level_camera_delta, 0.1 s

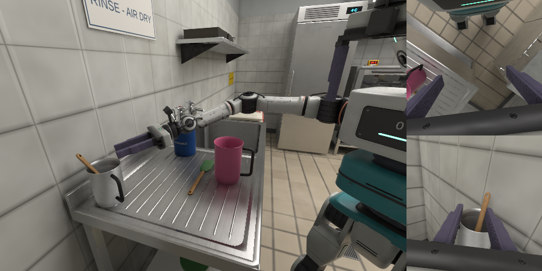R -284 270 547, -85 18 -49, -50 0 87, 46. L 341 76 381, 0 100 0, 45 0 -90, 128. Camera 459, 0 37 93, 100 1 0

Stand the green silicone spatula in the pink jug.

R524503505508488488500 L500500500500500500500
